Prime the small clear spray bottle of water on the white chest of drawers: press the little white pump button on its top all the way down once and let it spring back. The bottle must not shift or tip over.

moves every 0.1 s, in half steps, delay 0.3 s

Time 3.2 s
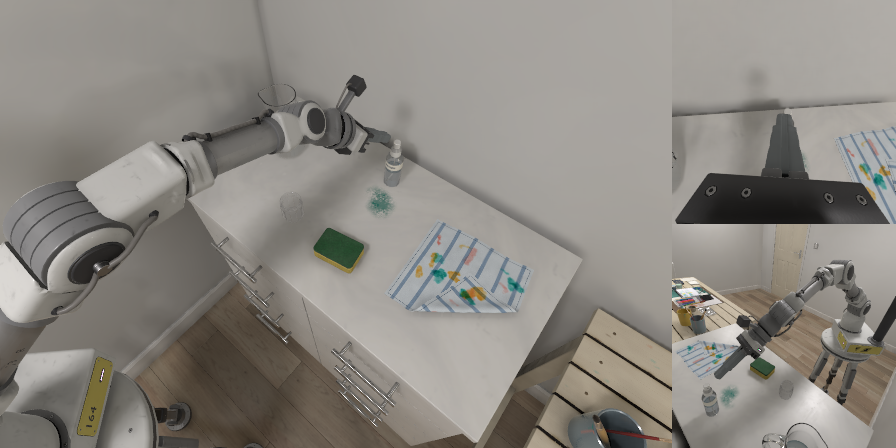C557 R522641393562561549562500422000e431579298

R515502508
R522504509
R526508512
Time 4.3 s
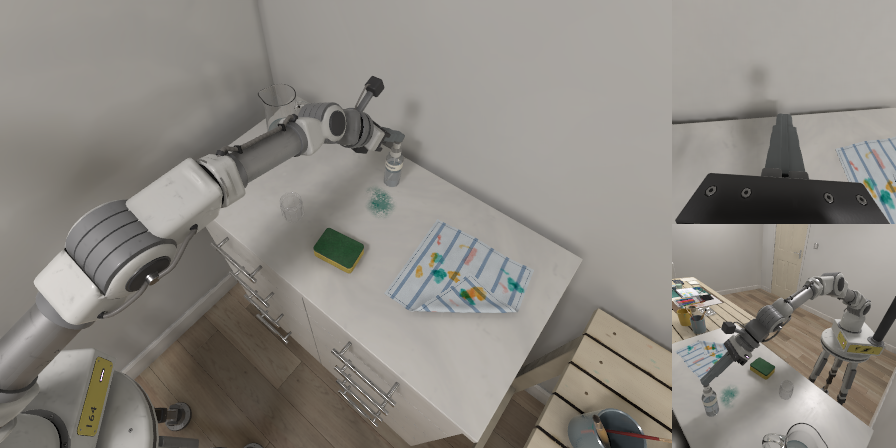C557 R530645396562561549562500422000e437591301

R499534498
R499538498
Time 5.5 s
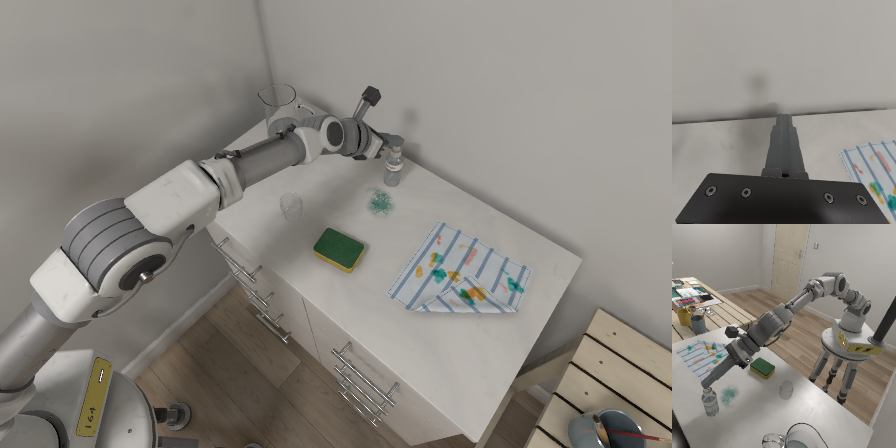C557 R530647396564558551563500422000e436591301

R502498499
R500488500
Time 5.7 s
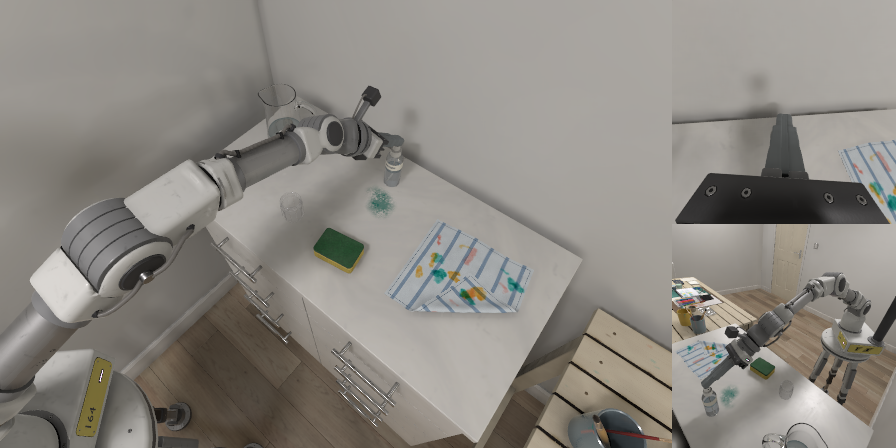C557 R530647396563558551563500422000e436591301

R499480498497500504540
R497462499501500502540
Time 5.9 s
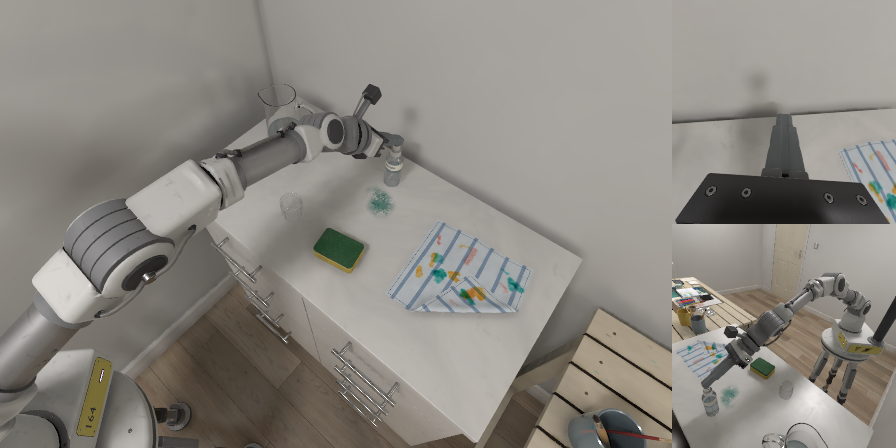C557 R530647397563559551563500422000e437591301

R493454495500500500540
R483450488500500500540e483458488
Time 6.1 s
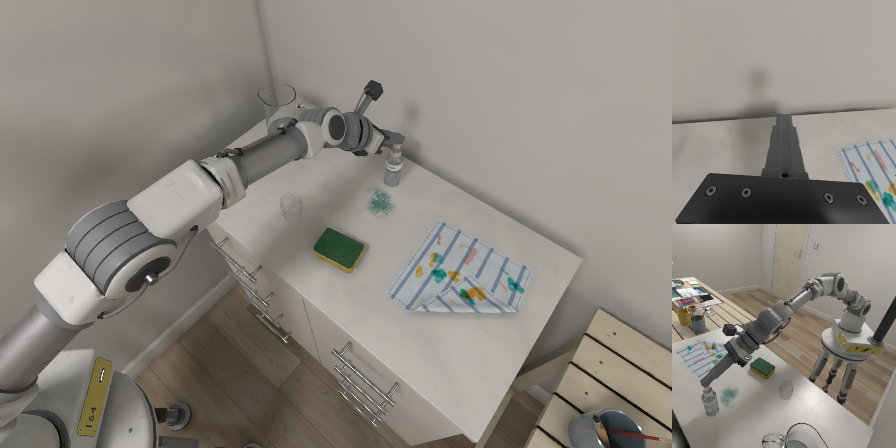C557 R531646397562561550563500422000e437591300

R474450479500500500540
R468458476500500500536
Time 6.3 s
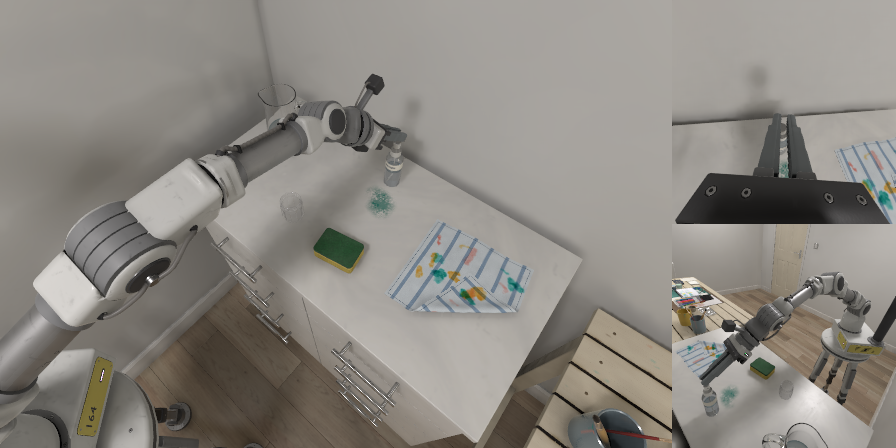C557 R530642396562561550563500422015e437590300

R468468471
R472478476
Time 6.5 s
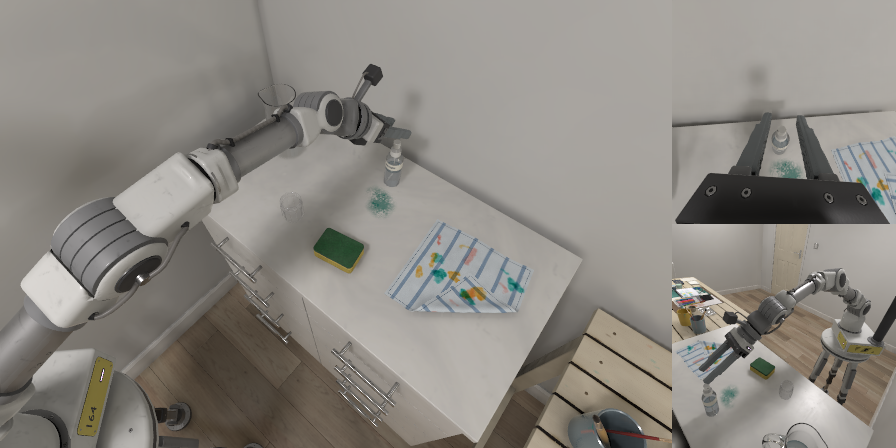C557 R529636395562561550563500422044e435586298

R480486483
R489496492
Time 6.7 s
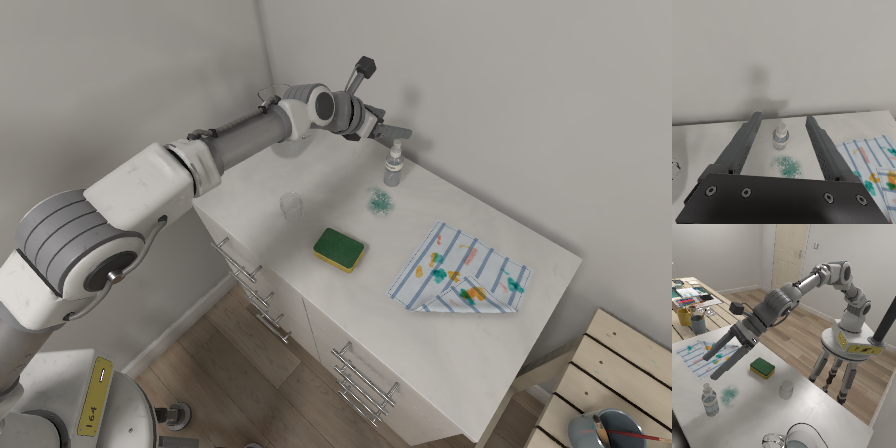C557 R525632393562561550563500422073e432579296

hold
hold
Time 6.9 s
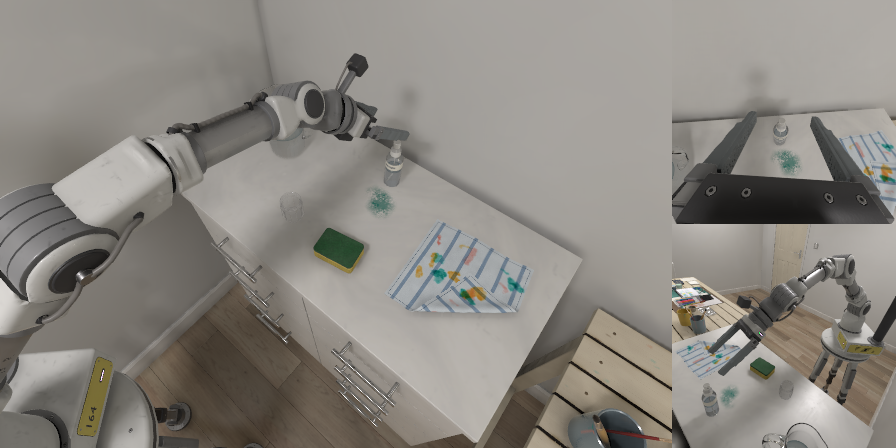C557 R522629390562560550563500422080e430574293

hold
hold
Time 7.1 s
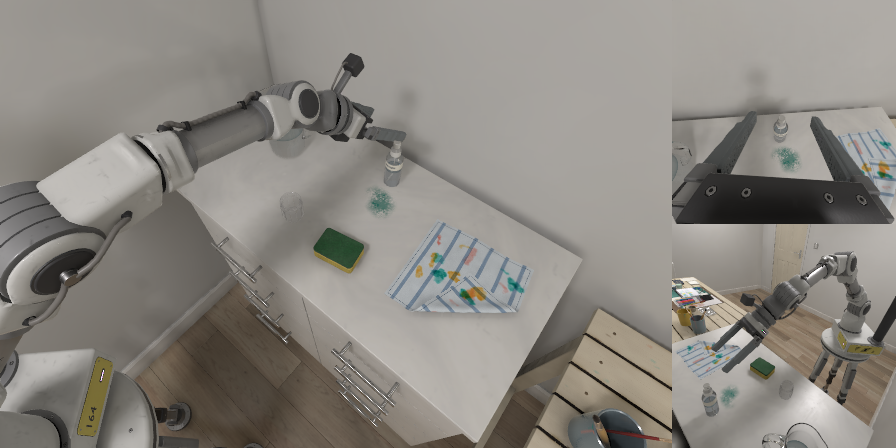C557 R521628389562561550563500422080e429572292

hold
hold
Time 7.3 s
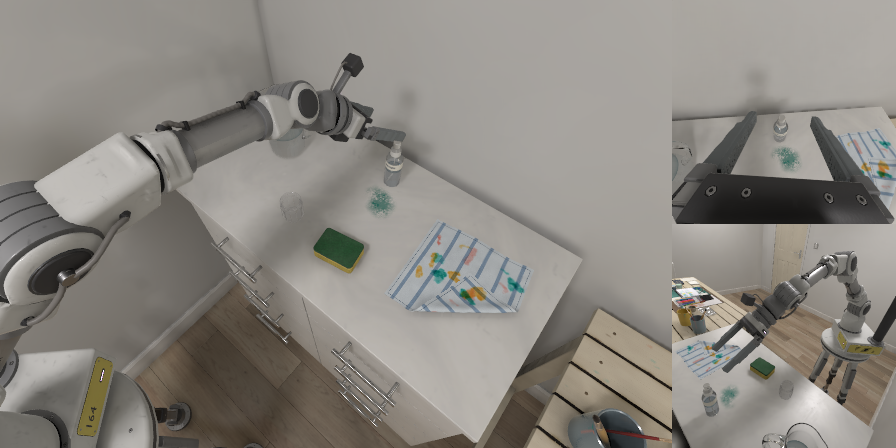C557 R521628389562561550563500422080e429572292

hold
hold
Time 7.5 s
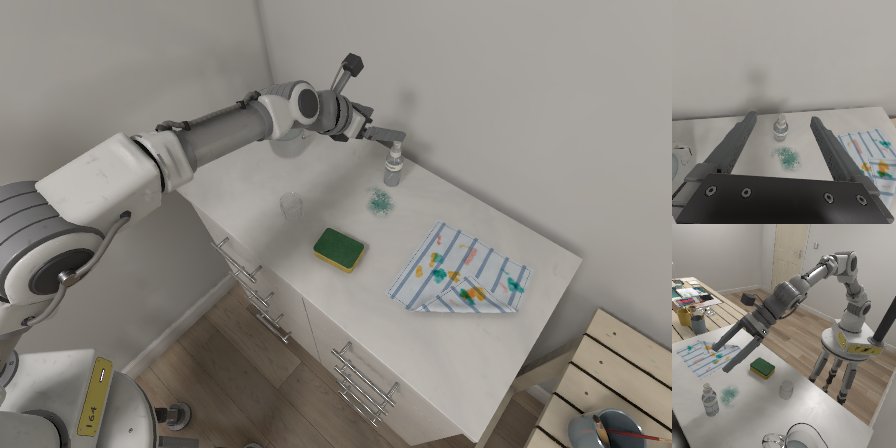C557 R521628389562561550563500422080e429572292

hold
hold
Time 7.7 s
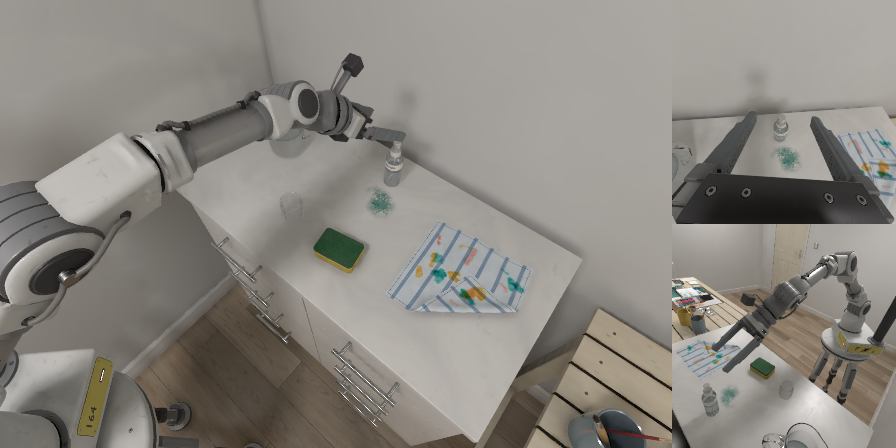C557 R521628389562561550563500422080e429572292

hold
hold
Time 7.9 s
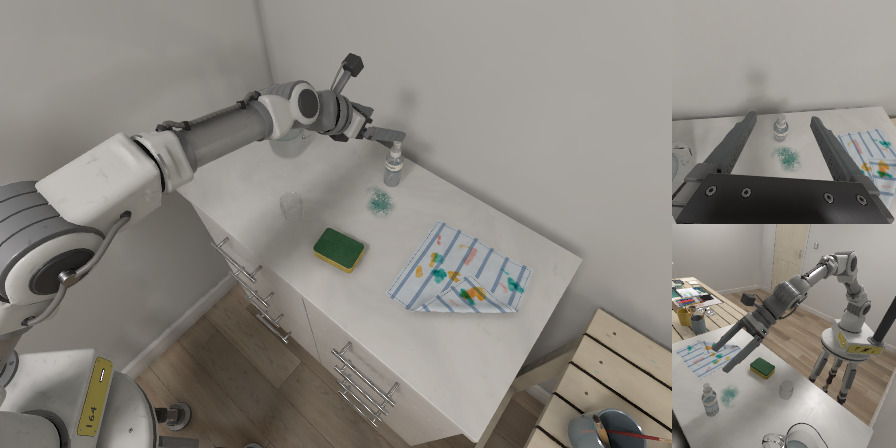C557 R521628389562561550563500422080e429572292

done
